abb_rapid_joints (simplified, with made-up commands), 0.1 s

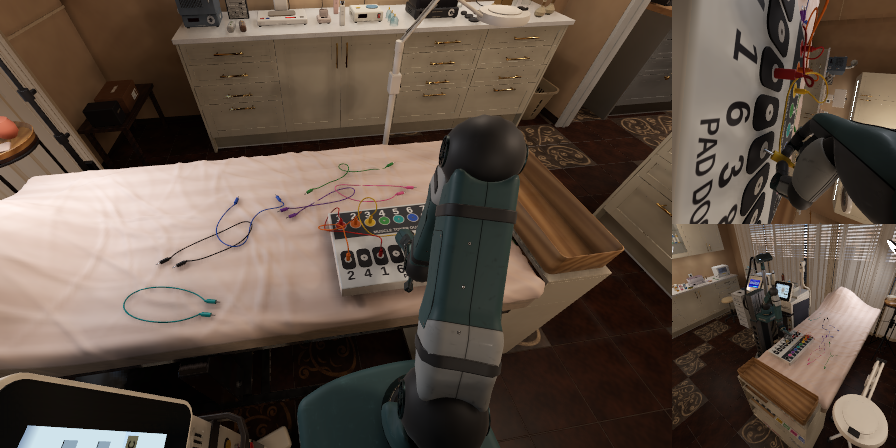R joints 22 39 137 -55 -63, 504 -209 74, 30 -71 -64, 92 39 0, 0, tips 17 36 106, 18 57 107, 7 46 62. Torso joints 620. Base. Head -12 49. Camera 16 156 798, 64 -14 -75, -21 -98 0
MoveAbsJ [22.5,39.4,136.9,-55.3,-63.4], v10, fine, tool0;
g_MoveTo 0.1;
Set_thumb [17.3,36.5,105.5];
Set_index [18.5,57.5,107.3];
Set_middle [6.7,45.6,62.2];
Set_torso [620.1];
Set_base [0.0,0.0,0.0];
Set_head [-12.3,48.9];

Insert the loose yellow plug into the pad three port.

MoveAbsJ [22.4,39.8,136.8,-55.7,-63.4], v30, fine, tool0;
g_MoveTo 0.0;
Set_thumb [20.2,50.9,97.5];
Set_index [21.5,44.5,99.3];
Set_middle [6.7,45.6,62.3];
Set_base [-0.1,0.0,0.0];
